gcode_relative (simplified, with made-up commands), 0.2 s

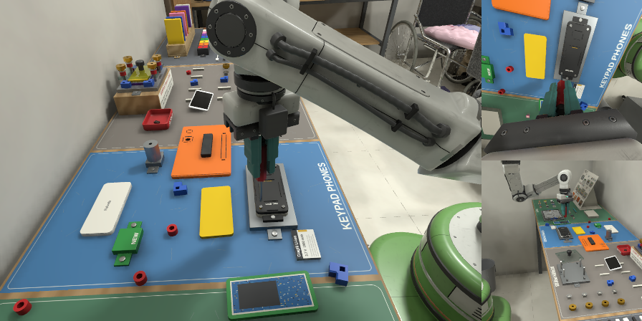R 635 117 923, 0 0 -100, -93 -37 0, 15. Base. Camera 660 476 1208, 1 -79 -61, -100 1 -4

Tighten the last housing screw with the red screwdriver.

G91 G1 X0.2 Y-0.1 Z-6.4 A0.0 B0.0 C-1.8 S0.0
